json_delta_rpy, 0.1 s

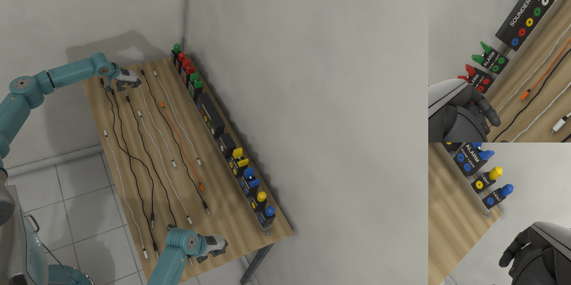R 670 -208 156, 2 -21 -98, 100 9 0, 17, tips 16 23 106, 17 67 108, 6 44 74. L 598 609 155, -2 21 -98, -100 -7 0, 13, tips 17 -25 105, 18 -63 106, 6 -44 73. Base. Camera 412 -517 1295, 31 52 -80, 92 -37 11

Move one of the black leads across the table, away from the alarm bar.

{"right": {"grip": 0.15, "thumb": {"thumb_x": -0.5, "thumb_y": -1.5, "thumb_z": -0.1}}, "left": {"grip": 0.13, "thumb": {"thumb_x": 0.4, "thumb_y": -3.1, "thumb_z": -0.7}, "index": {"index_x": 0.4, "index_y": 2.3, "index_z": -0.9}}, "base": {"forward": 0.1, "left": 0.4, "turn_left": 0.0}}
